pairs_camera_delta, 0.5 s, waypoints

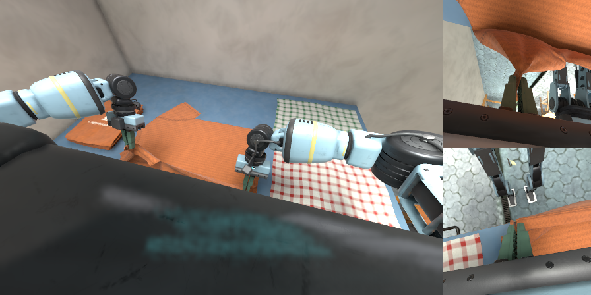R 94 149 555, -12 87 48, -96 -22 15, 4. L -346 -9 559, -13 89 43, 97 21 -14, 6. Base. Head 14 54. Camera 1425, 0 -58 -81

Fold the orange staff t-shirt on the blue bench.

R: position x=+8 y=-18 z=+25 rotation rx=-4.4 ry=-0.9 rz=+0.7 grip=-3 | L: position x=+17 y=-39 z=+58 rotation rx=-1.1 ry=-0.1 rz=+0.6 grip=+1 | base forward=+0 left=+0 turn_left=+0.0 | head pan=+0.0 tilt=-0.1
